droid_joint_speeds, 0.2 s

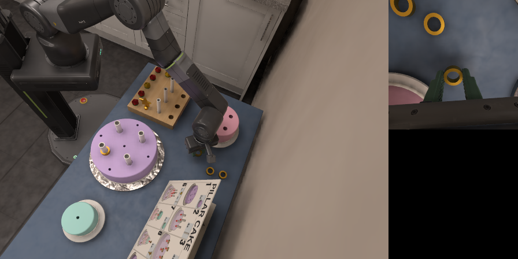R joints 34 69 56 0 54 41, 564 -417 37, 0 0 -100, -96 -27 0, 29. Torso joints 471. Base. Camera 427 -753 869, 14 46 -88, 99 -9 11

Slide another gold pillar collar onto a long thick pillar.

[0.03, -0.43, 0.24, 0.00, 0.20, -0.03, 0.83, -0.001, 0.000, 0.000, 0.00]
